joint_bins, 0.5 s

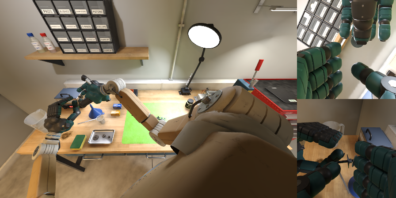R joints 22 7 106 -146 67 -117, 669 -100 305, 74 51 -45, 60 -79 9, 24, tips 0 -25 179, 43 25 183, 14 25 183, -14 25 183, -43 25 183. L joints 31 -1 52 125 -50 -90, 711 -24 287, 60 -74 32, -20 -52 -83, 16, tips 0 23 180, 43 -19 183, 14 -19 183, -14 -19 183, -43 -19 183. Torso joints 690. Camera 78 -59 731, 49 -51 -70, -72 -70 0

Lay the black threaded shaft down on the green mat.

116 167 138 149 148 122 16 128 129 128 128 128 128 128 128 128 128 128 128 128 128 128 128 128 127 128 128 128 27 128 128 128 128 128 128 128 128 128 128 128 128 128 128 128 128
